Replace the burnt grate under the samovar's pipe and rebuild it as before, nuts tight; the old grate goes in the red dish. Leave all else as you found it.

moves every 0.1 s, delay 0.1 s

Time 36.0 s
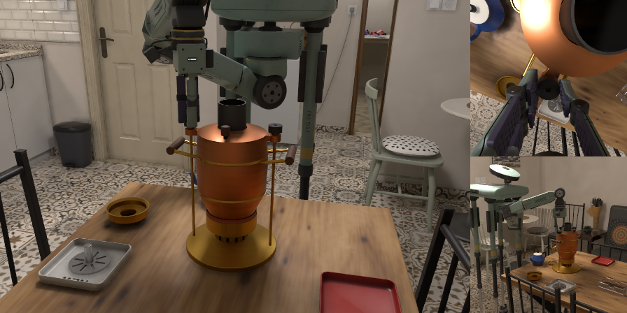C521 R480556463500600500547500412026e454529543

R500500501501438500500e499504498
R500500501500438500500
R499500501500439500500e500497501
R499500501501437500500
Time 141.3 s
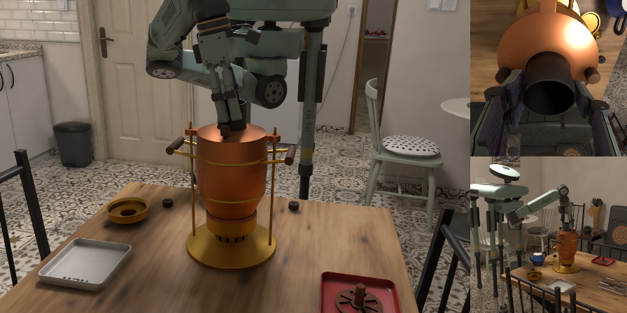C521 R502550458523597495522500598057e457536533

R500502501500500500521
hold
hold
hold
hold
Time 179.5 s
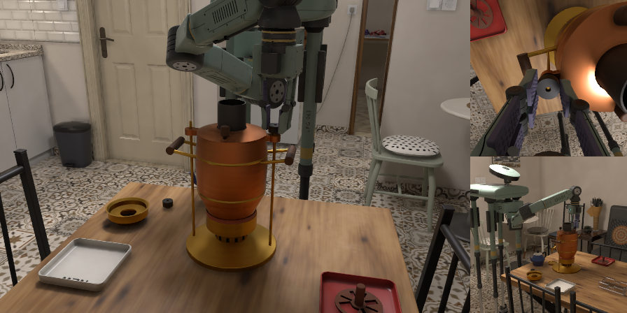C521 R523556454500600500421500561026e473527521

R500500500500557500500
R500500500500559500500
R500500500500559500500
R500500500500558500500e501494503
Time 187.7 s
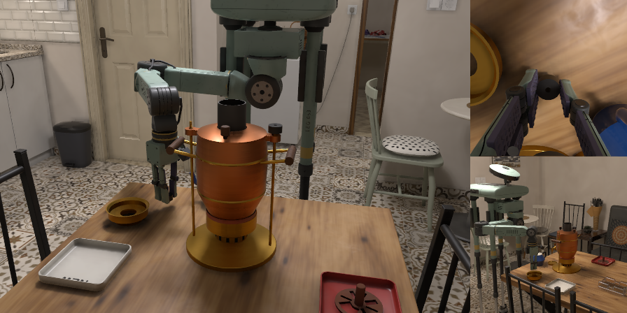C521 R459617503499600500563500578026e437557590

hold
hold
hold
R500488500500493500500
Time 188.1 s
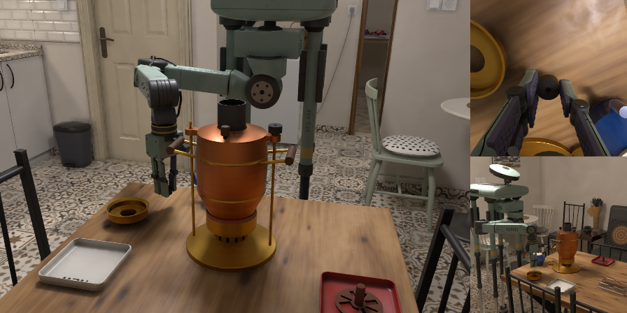C521 R459615503500600500563500578026e437556590

R500474500500485500500
R500459501500478500500
R500451500500473500500
R499446500500470500500e505474498
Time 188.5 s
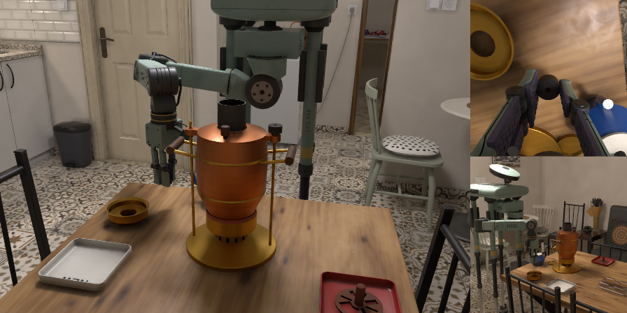C521 R459602503500600500543501590026e438550590

R500444500500468500500e507468498
R500442500501468500500e507471495
R500444500501469500500e506477492
R501444498501467500500e510470492
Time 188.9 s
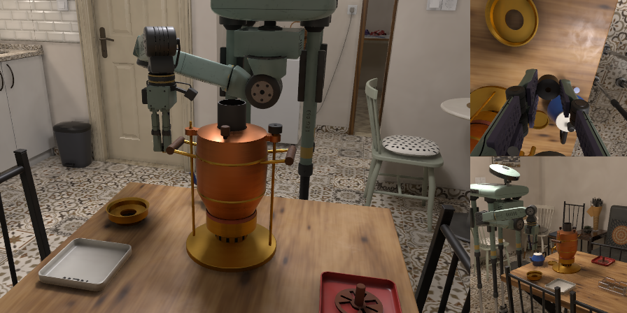C521 R459578503500600500498500600026e441538588

R502444496500466500500e510471489
R505446490500464500500e508479478
R509449482500462500500
R514458471501461500500
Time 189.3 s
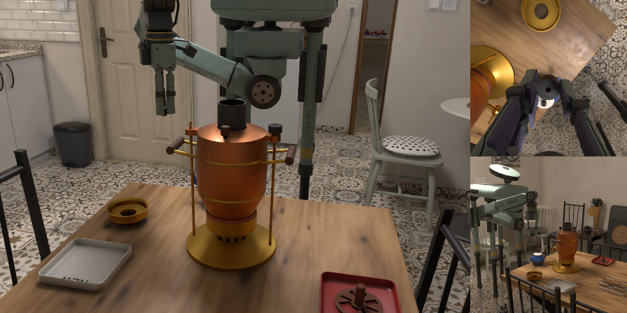C521 R461555500500600499450501586026e444528580

R520465462500460500500e512484450
R523478455500464501500e517482452
R525487451499467501500e519487450
R525497450499471501500e518496451
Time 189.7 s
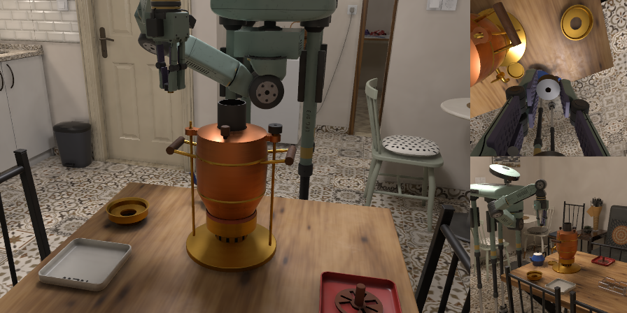C521 R469542484500600501412500548026e451522559

R524502450499474500500e519500452
R520503459499480500500e517501462
R515503470499485500500
R508502483
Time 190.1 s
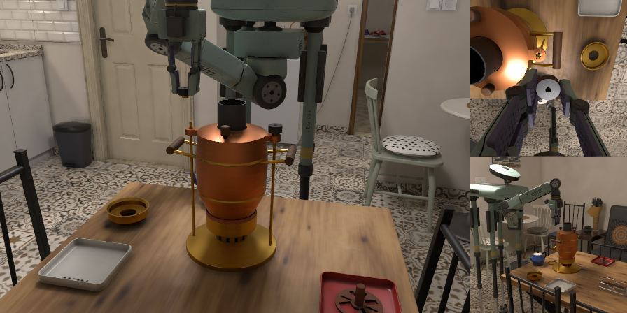C521 R479541466500600500401500515026e459522542

hold
R500501499500500500500
hold
R500502500
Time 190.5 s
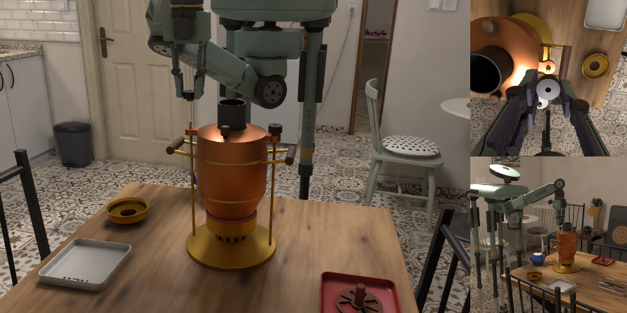C521 R480542463500600500401500511026e459522541

R500510500
R500518500
R500522499
R500522499
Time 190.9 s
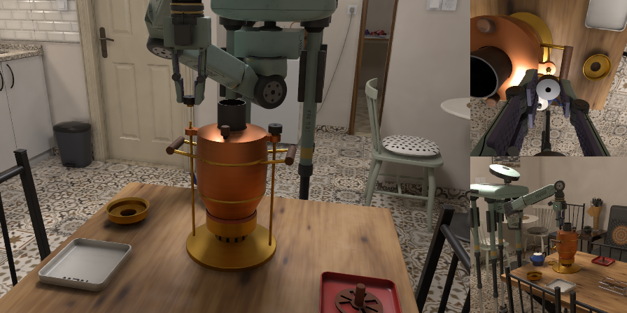C521 R480546463500600500401500511026e458524541

R500518500
R500512500
R500509500
R500509500
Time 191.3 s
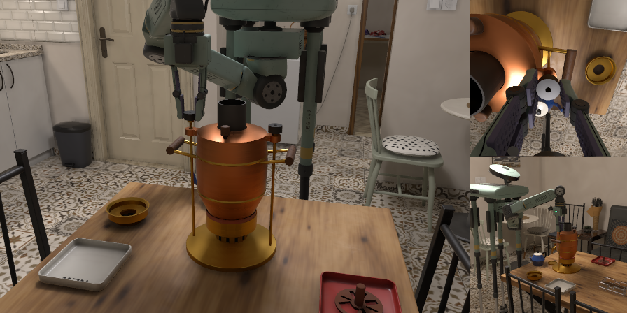C521 R480554463500600500401500511026e455529542

hold
R500502500
hold
hold
R500501500500524500500
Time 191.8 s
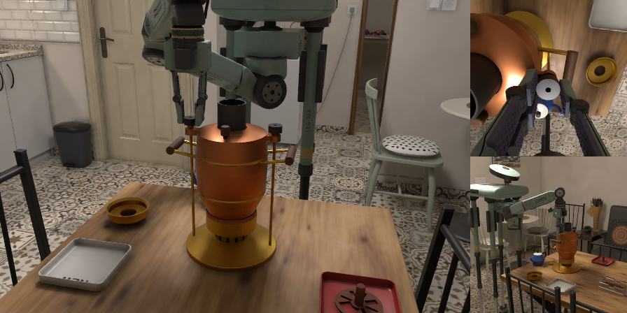C521 R480555463500600500401500511026e454529542

R500501500500549500500
R500501500500562500500e504483509
R500501500500562500500
R500501500500563500500
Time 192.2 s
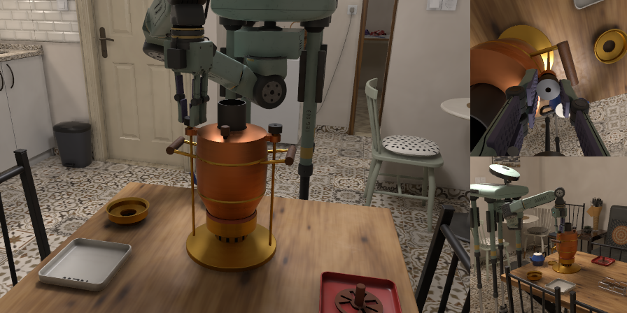C521 R480555463500600500429500570026e456523545

R500501500500562500500e502495504
R499501500500561500500
R499501500500561500500e500501500
R499501500500562500500e500500501
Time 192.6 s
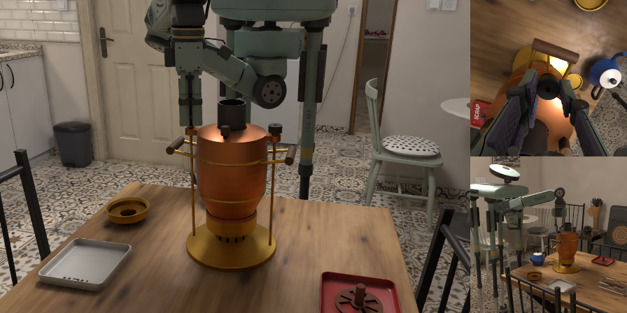C521 R481555463500600500510500600026e457521546

R499501500500563500500e499502499
R499501501500562500500e498502500
R499501501500561500500e498502500
R499501501500561500500e499501500
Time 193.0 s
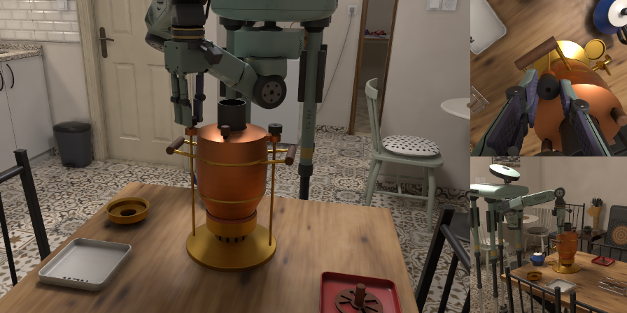C521 R481555463500600500578500562026e457521546

R499501501500562500500e500500500
R499501501500561500500e500500501
R499501501500561499500e500499501
R499501501500561499500e498503499
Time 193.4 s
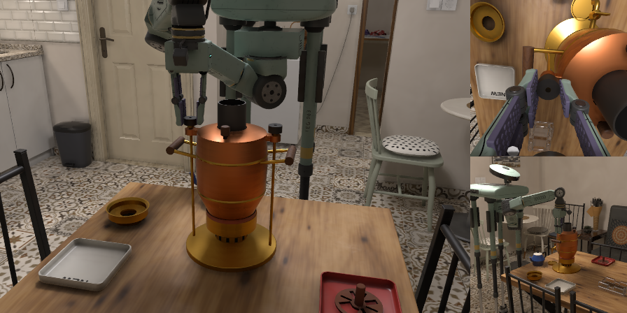C521 R481556463500600499595500468026e457521546

R500501501501562499500e499501500
R500501502500562499500e498502500
R500501502500562500500e500499501
R500501501500561500500e499502500
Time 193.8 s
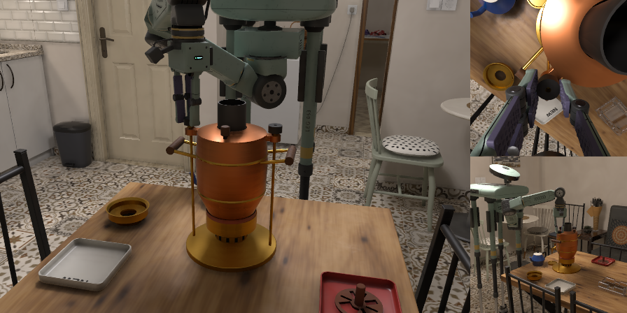C521 R480556463500600500534500406026e457521546

R500501501500561499500e500499501
R500501501500562499500e500498502
R500501501500559500511e500499501
R500501501501536500500
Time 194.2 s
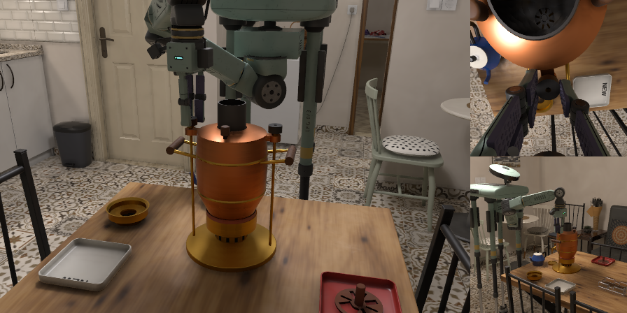C521 R480556463500600500457500410026e457520546

hold
R500500500500502500500
R500500500500496500500
R500500500500475500500
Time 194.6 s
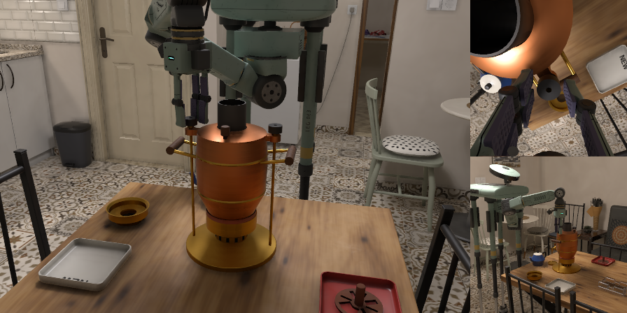C521 R480556463500600500431500428037e457520546

R500500500500452500500
R500500500500440500500
R500500500500438500500
R501500500500438500500e495518491
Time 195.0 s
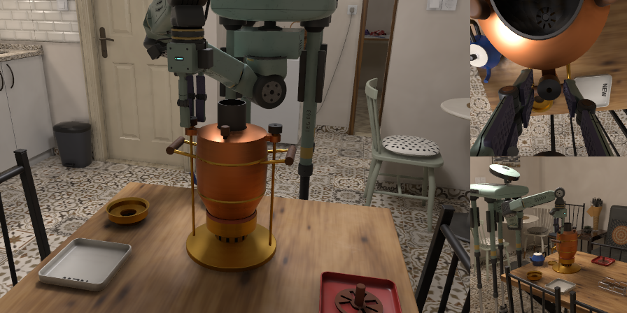C521 R480556463500600500492500400037e455526544

R501500500500439500500
R500500500500438500500e498507497
R500500500500438500500e500501499
R500500500500438500500
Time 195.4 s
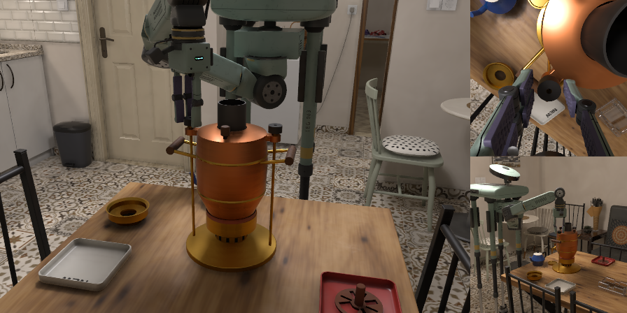C521 R480556463500600500572500431037e454530542

R500501500500438500500e500500500
R500501500500437500500
R500499500500437500500e501495502
R500500500500438500500
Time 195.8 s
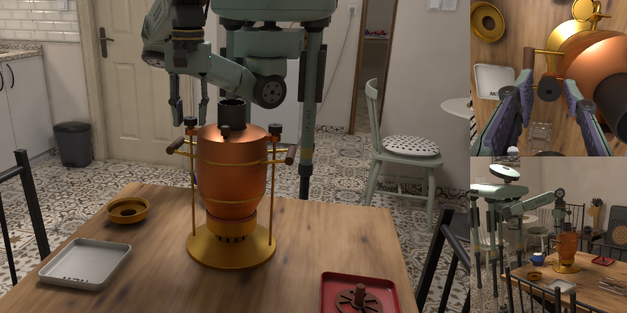C521 R480556463500600500599500514037e454530542

R500500500500438500500e501497501
R500501500500438500500e500499501
R500499500500439500500
R500500500500438500500e500500500
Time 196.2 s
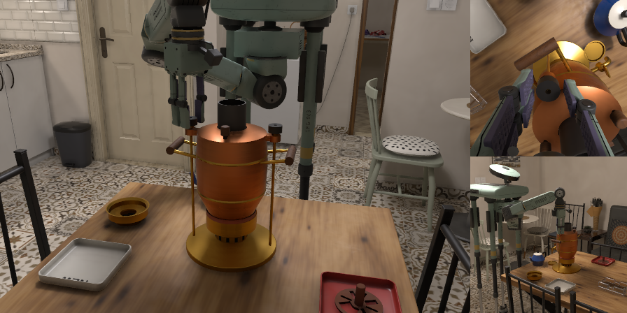C521 R480556463500600500551500586037e454531542

R500501500500439500500
R500499500500438500500e501497502
R500500500500438500500e501497500
R500500500500439500500e500499501
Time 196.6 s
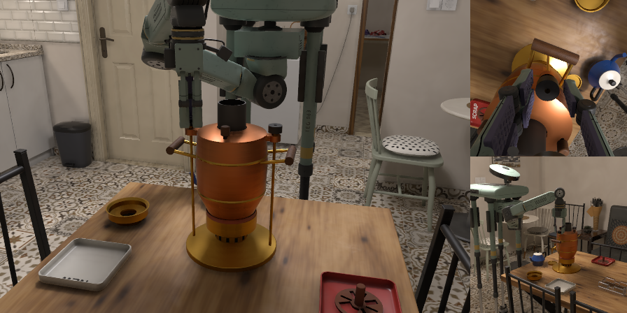C521 R480556463500600500475500597037e454531542

R500500500500439500500e500500501
R500500500500438500500
R500500500500442500500
R500500500500464500500
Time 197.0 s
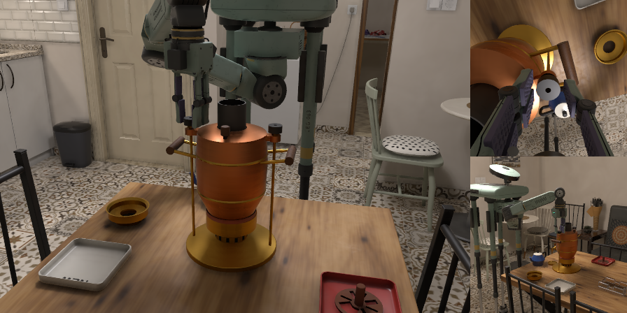C521 R480556463500600500405500532037e454532541

hold
R500500500500498500500
hold
hold
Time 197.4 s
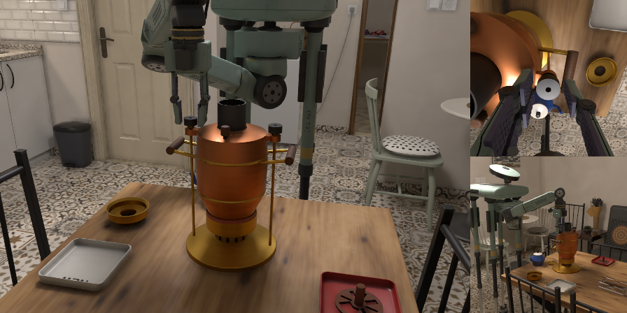C521 R480556463500600500401500510037e454533540

R500500500500500500481
hold
hold
hold
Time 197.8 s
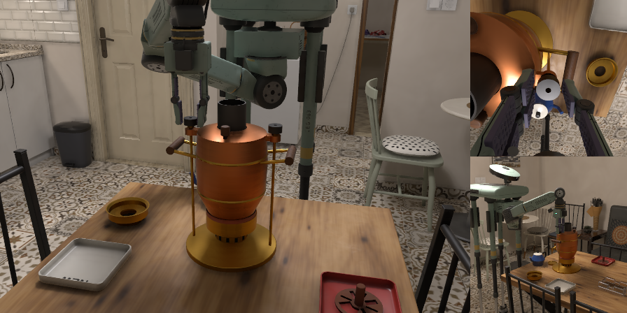C521 R480556463500600500401500510028e454533540

hold
hold
R500500500500504500500
R500500500500525500500
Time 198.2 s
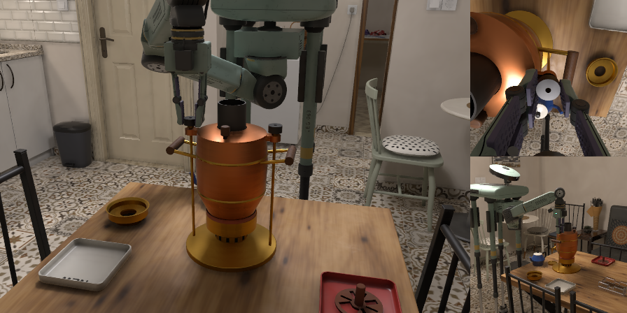C521 R480556463500600500401500511026e454533540

R500500500500548500500
R500500500500559500500e503484508
R500500500500561500500
R500500500500560500500
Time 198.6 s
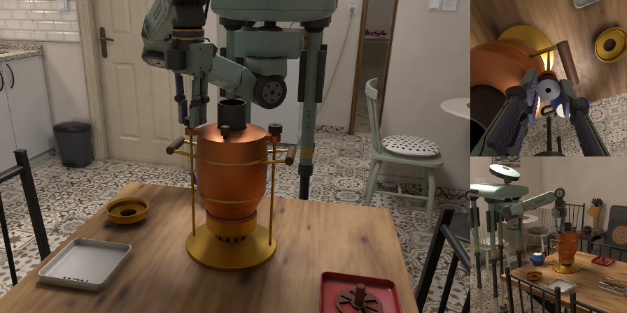C521 R481556463500600500429500571026e455527543

R499500500500561500500
R499500500500562500500
R499500500500562500500e504489505
R499500500500563500500e503493502
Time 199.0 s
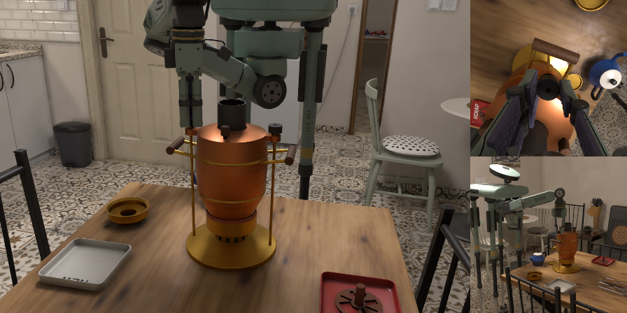C521 R481556463500600500498500600026e456523545

R499500500500563500500e501499500
R499500501500562500500e500499501
R499500501500562500500e500500500
R499500501501562500500e500499500
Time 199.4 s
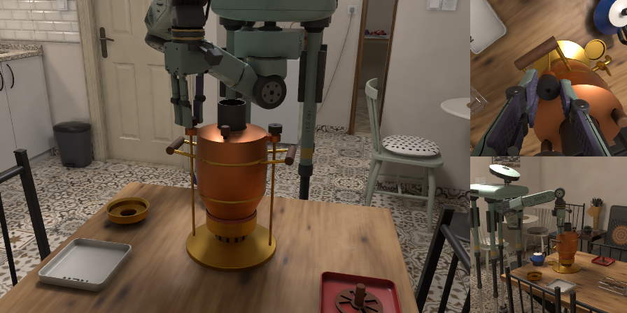C521 R481556463500600499585500553026e457521546

R499500501501561500500e499503499
R499500501500562500500e500499501
R499500502500562500500e499502500
R500500502500563500500
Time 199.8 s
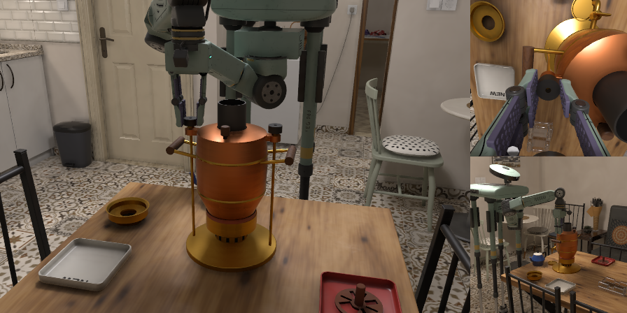C521 R480556463500600500595500468026e457521546

R500500502500562499500e499501500
R500500502500561499500e498503500
R500500502500561499500e498504497
R500500502500562499500e499500501
